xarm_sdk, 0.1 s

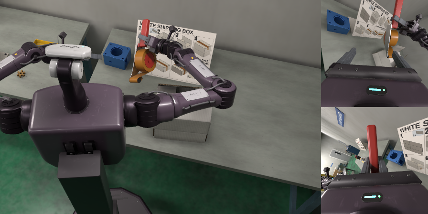R 623 -233 364, 70 65 -29, 30 -64 -70, 22. L 519 2 352, 31 -79 -52, -50 -60 62, 110. Base. Camera -600 -195 1639, 54 -6 -84, -7 -100 3
right.set_servo_cartesian([622.7, -232.8, 364.0, -112.6, -40.5, -32.1])
right.set_gripper_position(168)
left.set_servo_cartesian([519.3, 2.4, 352.3, 130.0, -35.7, -4.6])
left.set_gripper_position(850)
base.move(0.0, 0.0, 0.0)

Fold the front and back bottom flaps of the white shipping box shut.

right.set_servo_cartesian([629.8, -257.0, 418.8, -99.8, -50.4, -46.3])
right.set_gripper_position(0)
left.set_servo_cartesian([522.6, -39.8, 344.9, 144.8, -46.1, -22.7])
